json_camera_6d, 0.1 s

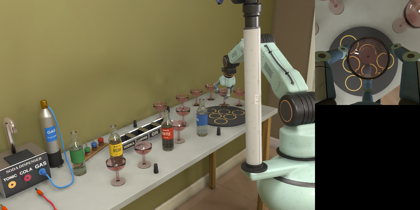R 404 -70 1943, 1 68 73, 92 28 -26, 67, tips 0 -46 146, 41 24 147, -26 16 148. Base. Camera 776, -6 -93 -35
{"arm": {"position": [0.404, -0.070, 1.943], "rotation": [0.382, -0.679, 0.627, 0.924, 0.276, -0.264], "gripper": 0.067, "thumb": [0.000, -0.046, 0.146], "index": [0.041, 0.024, 0.147], "middle": [-0.026, 0.016, 0.148]}, "base": [0.000, 0.000, 0.000]}

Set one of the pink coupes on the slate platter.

{"arm": {"position": [0.406, -0.057, 1.949], "rotation": [0.384, -0.678, 0.627, 0.923, 0.277, -0.266], "gripper": 0.052, "thumb": [0.000, -0.042, 0.146], "index": [0.035, 0.020, 0.147], "middle": [-0.021, 0.013, 0.146]}, "base": [0.000, 0.000, 0.000]}
